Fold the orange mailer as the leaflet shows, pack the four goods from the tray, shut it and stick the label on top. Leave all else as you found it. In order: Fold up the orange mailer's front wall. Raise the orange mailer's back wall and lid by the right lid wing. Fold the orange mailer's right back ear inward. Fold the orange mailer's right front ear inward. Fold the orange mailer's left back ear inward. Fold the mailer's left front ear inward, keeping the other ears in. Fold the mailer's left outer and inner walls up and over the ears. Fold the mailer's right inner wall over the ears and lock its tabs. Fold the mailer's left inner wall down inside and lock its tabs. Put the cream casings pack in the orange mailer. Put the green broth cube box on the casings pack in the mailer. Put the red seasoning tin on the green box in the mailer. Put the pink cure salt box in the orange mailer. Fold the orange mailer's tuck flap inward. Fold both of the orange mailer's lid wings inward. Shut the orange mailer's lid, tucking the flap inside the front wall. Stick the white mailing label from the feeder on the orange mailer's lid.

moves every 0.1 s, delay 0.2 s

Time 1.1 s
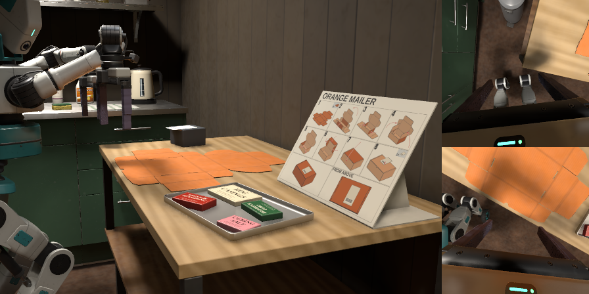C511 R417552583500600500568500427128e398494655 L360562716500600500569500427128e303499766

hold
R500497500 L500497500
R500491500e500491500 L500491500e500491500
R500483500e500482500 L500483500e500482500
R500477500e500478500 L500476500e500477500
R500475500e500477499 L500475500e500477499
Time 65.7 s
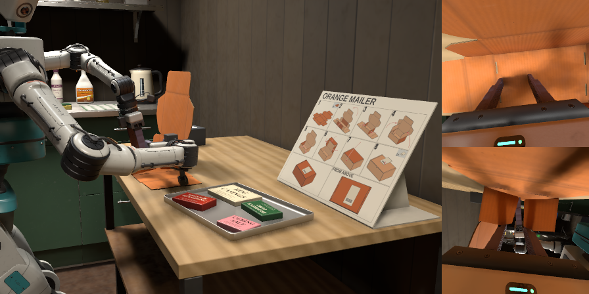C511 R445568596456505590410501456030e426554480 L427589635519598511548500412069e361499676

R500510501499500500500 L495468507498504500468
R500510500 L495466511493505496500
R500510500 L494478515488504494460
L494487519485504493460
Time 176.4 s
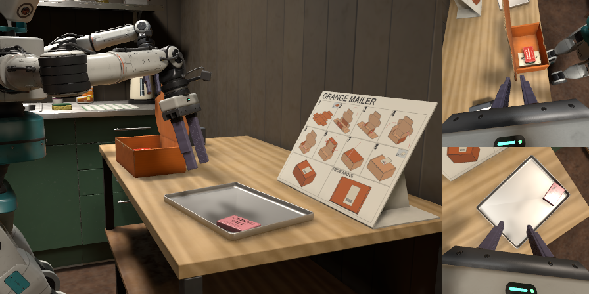C511 R487567511528595489462500408064e424508458 L434532666520588457411498455027e349491683

R524507453499515500500
R524507453500515500500
R524508453500515499500
R524509455499515499500
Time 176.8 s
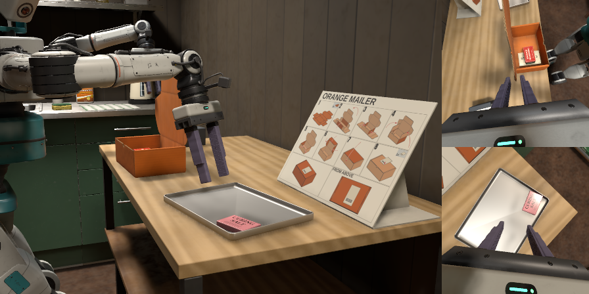C511 R498570490524595483442500419064e422509456 L434532666520588457411498455027e349491683

R522508459499513499500
R515505474499508499500
R506501490
R502500499
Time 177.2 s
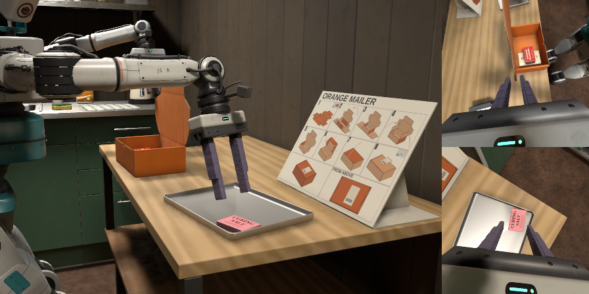C511 R507573473521595478428500431064e424509457 L435532666520588457411498455027e349491683

R500500500500500500500
hold
R500500501
hold
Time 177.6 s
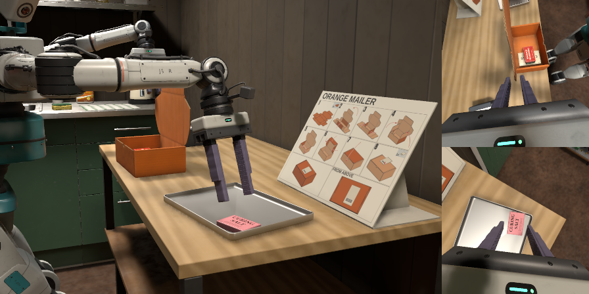C511 R507573473521595478427500431064e424509458 L434532666520588457411498455027e349491683

hold
R506521493
R511540487
R508538490
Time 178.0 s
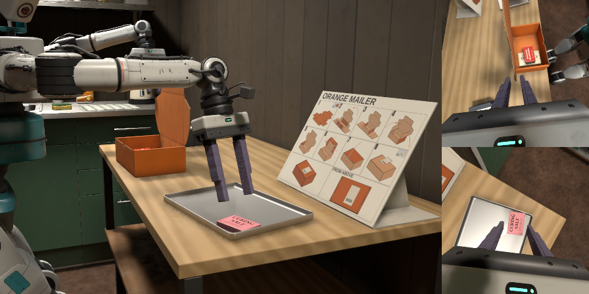C511 R508576472521595478427500431064e425510458 L434532666520588457411498455027e349491683

R502524497
R500511500
hold
hold
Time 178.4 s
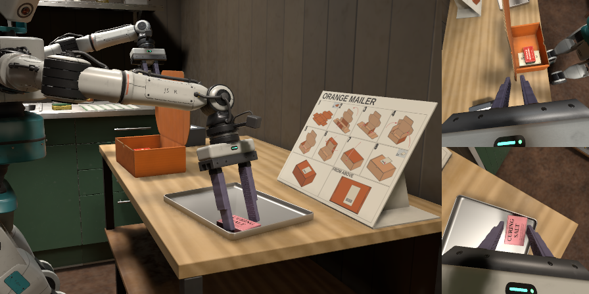C511 R510588469521595478427500431064e426511460 L434532666520588457411498455027e349491683

R500501500500499500481
hold
hold
hold
hold
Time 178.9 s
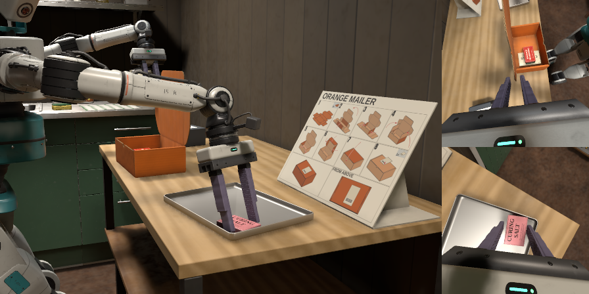C511 R510588469521595478428500430056e426511459 L434532666520588457411498455027e349491683

hold
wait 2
R499482500500498500500
R498464502500495500500
R494463511500490500500
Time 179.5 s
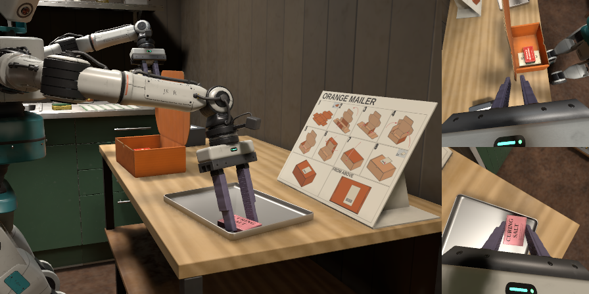C511 R510586469522595478429500430054e425511459 L435532666520588457411498455027e349491683

R489474522500485500500
R484482533500483500500
R480484541500483500500
R477487545500485501500
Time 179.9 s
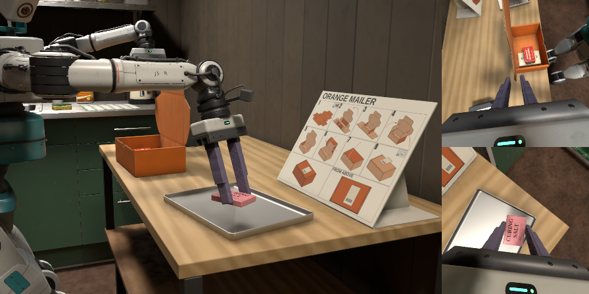C511 R506573478526595483444501417054e421509455 L435532666520588457411498455027e349491683

R476489546500486501500
R476492547500487501500
R476493547501488501500
R476494548501489501500
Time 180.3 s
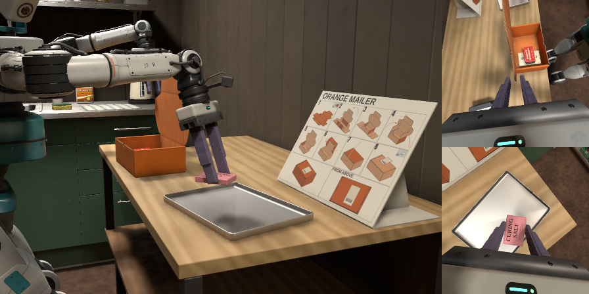C511 R495568498530595488464500407054e421508455 L434532666520588457411498455027e349491683

R476495548500489500500
R476496547500489500500
R476496547501488501500
R476496548501488501500e519499517 Le501500500
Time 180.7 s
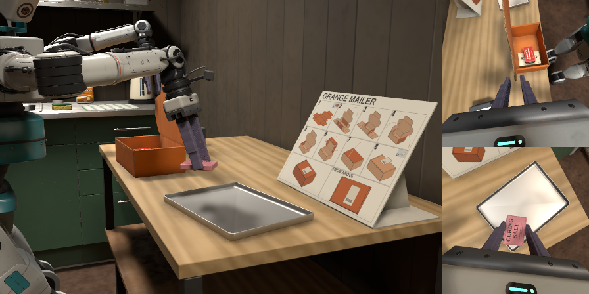C511 R485565519531595493480500402054e426509459 L434532666520588457411498455027e349491683

R476497548500489500500e521498521
R476497548500488500500e522499524
R476499547500488501500
R476499547501488501500
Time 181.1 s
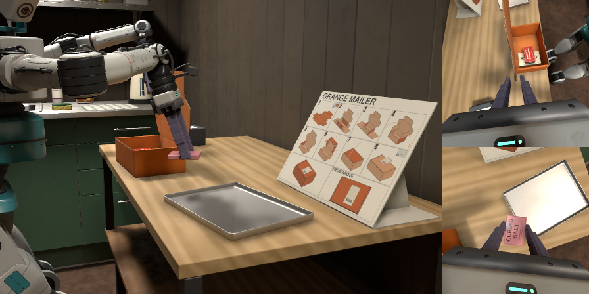C511 R474564540532595499498500400054e435509468 L434532666520588457411498455027e349491683

R476500547501488500500
R476500548500488500500
R477500548500490500500e521499542
R478500548500491500500e519496544
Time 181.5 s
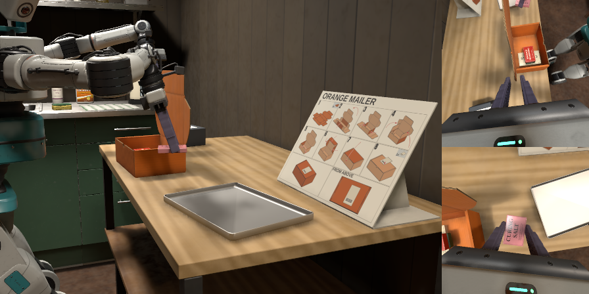C511 R464564560531595505516500401054e444510483 L434532666520588457411498455027e349491683

R478500548501491500500
R477500548501491501500
R477501548501491501500
R478502547500489500500
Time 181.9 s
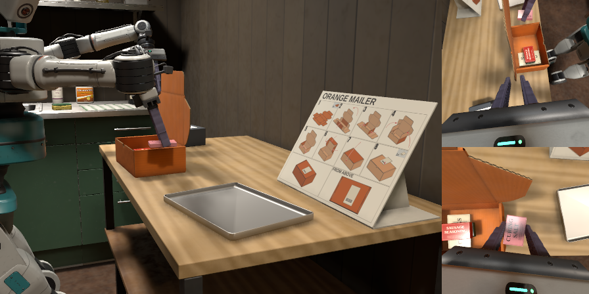C511 R454564581530595509529500404054e451509503 L434532666520588457411498455027e349491683

R480505543500487500500
R487521529501491500500
R494539513501496500500e499517508
R498547504e499519499
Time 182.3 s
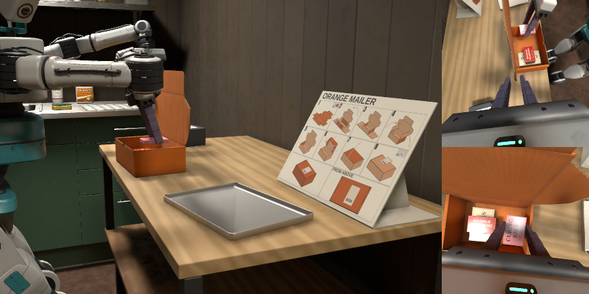C511 R446568599528595512543499410054e453512520 L434532667520588457411498455027e349491683

R499544501501499500500
R500532499
R501519499
R500508499
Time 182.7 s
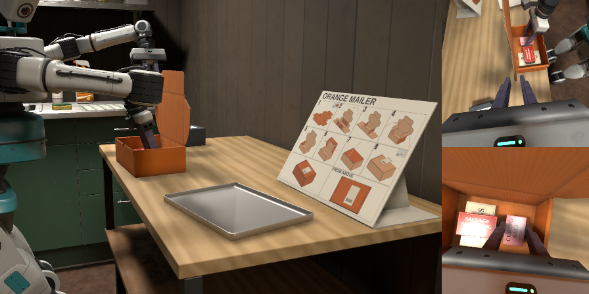C511 R445586600528595514545500411054e452520520 L435532666520588457411498455027e349491683

hold
hold
R500500500
R500500500500500500513
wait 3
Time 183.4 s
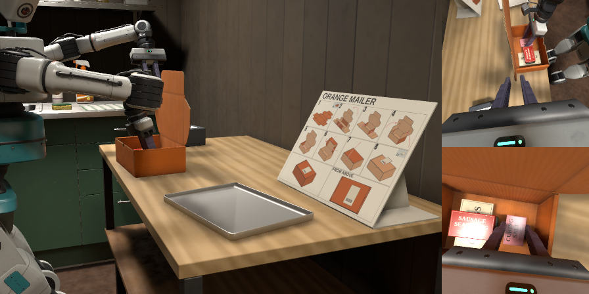C511 R445588600528595514545500411054e452521520 L434532666520588457411498455027e349491683

hold
hold
R500496500
R500478500
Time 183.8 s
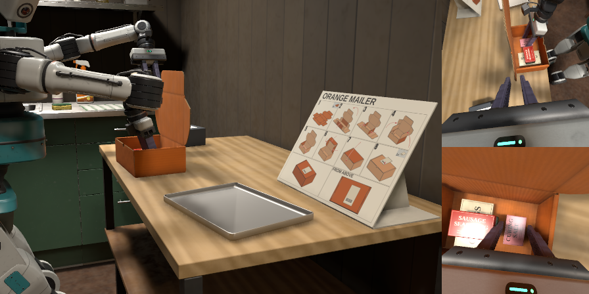C511 R445588600528595514545500411067e452521520 L434532666520588457411498455027e349491683

R500458500500499500492
R500453501499495499500
R500459501499491497479
R499467501498487496500
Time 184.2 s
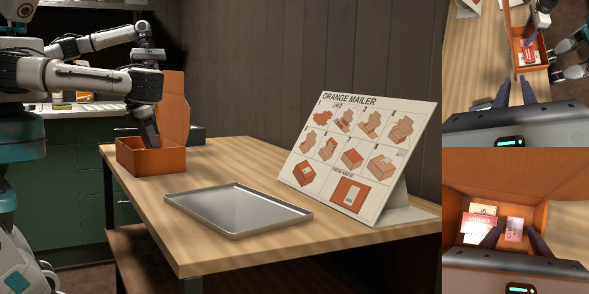C511 R445574600528595515548500412067e452515520 L434532666520588457411498455027e349491683

R498472502498484496481e501482499
R497476503498482496500e500483499 Le499498500
R497478503498482496488
R497479503498483496500
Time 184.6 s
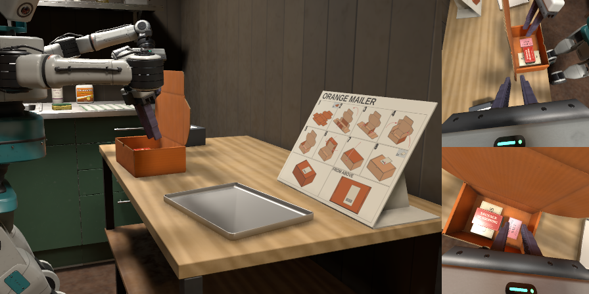C511 R444561601530593519566494425034e453507519 L434532666520588457411498455027e349490683

R497478503498483495488 L500501499500500500505
R498478502498482495500 L501508495
R499475502498482496500 L503516492500499500500
R501473501498483496500 L504519491
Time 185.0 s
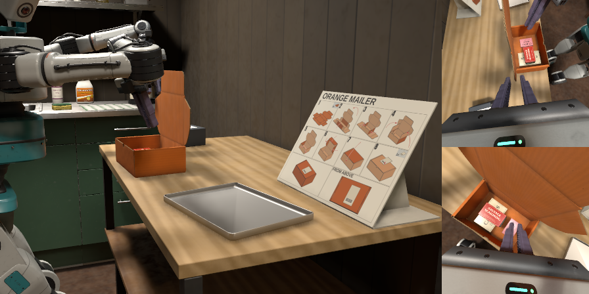C511 R443551602531592524583487446010e452502518 L435533665520588457411498455027e349491684

R503470501498483495500 L504518492
R505468501498483495500 L504518492
R506467502498483496497 L504516492501500500468
R508466503498483496500 L503510495
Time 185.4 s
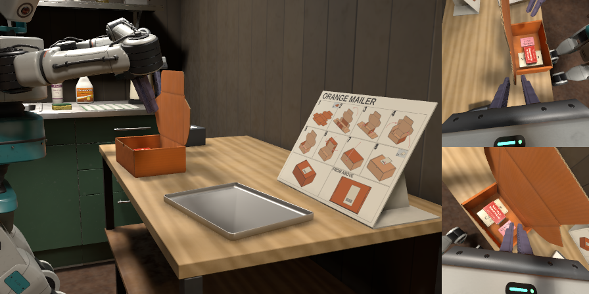C511 R444538602530591530593479470010e452497515 L436542662520588457411498454032e349495684

R510465503498483496490 L501503498
R512465504498482495500e497486497
R513466505498482495500e496484501
R515467507498483495500
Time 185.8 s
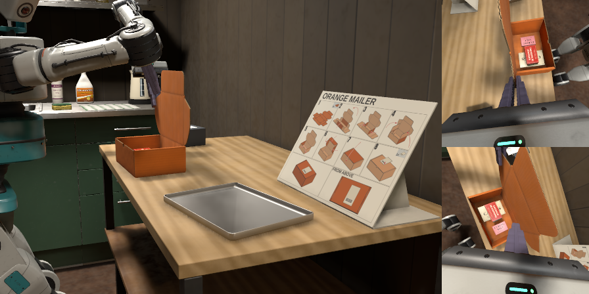C511 R448523604527590535596473496000e451492514 L437544660520589458411499454002e349496684

R518467509498483495500
R525469513498483495500
R533474516498483495500
R538493518498483495500
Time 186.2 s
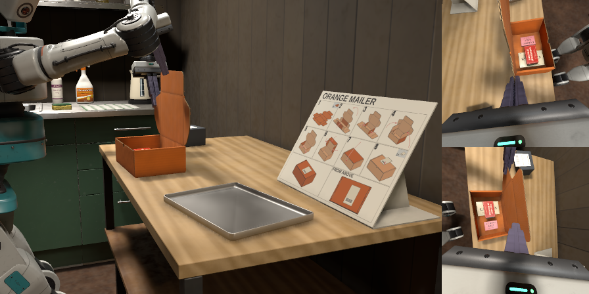C511 R457508608523589538592467522000e449486518 L437544660520589458411499454002e349496684

R537510518499485495500
R524513512500491497500
hold
hold
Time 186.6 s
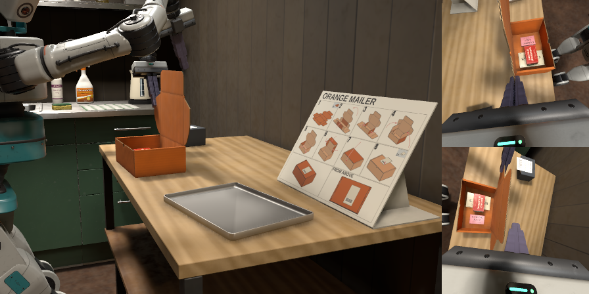C511 R470509614519589541583463541000e450488524 L437544660520589458411498455002e349496684

hold
R490512495 L500500500500500499500
R478522489
R469518484e502507478 L500500500500501499500
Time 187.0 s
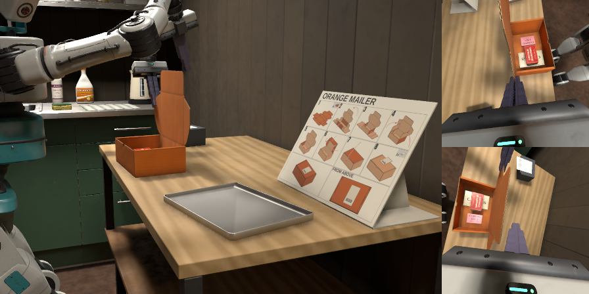C511 R469511614520589541583462541000e450489522 L437544660520589458411499455002e349496684

R465511482 L500500500500501498500
R465517483 L499500500500500499500
R470527485
R480538489
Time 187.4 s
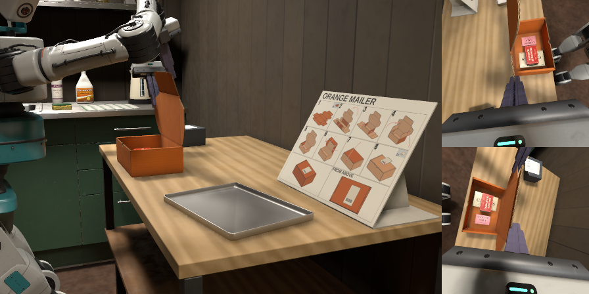C511 R455517607521588542583461540000e451492513 L437544660522588459410502456002e348497685

R492545494
R505544500
R512537503
R510524503
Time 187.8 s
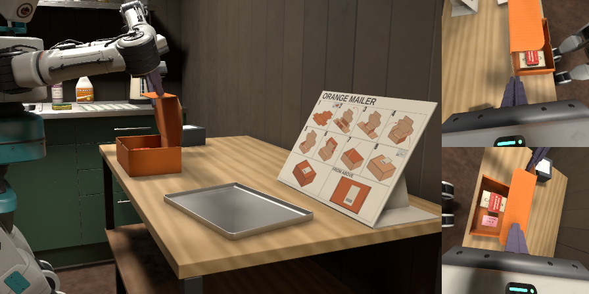C511 R450532605521588542583461541000e452500508 L437544660522588459410501456002e348497685

hold
hold
R501503496499500500510
R502502478499500500507
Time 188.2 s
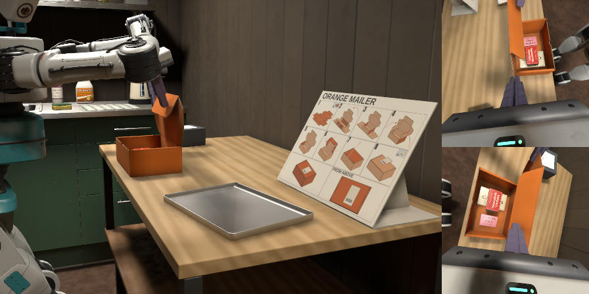C511 R452538605520589542583462541000e452503508 L437544660521588458411501455002e348497685

R505499458499501501511e492502458
R512495451500502504500e487499451
R520490454500503507512e486501457
R528485463501505511500e488501469
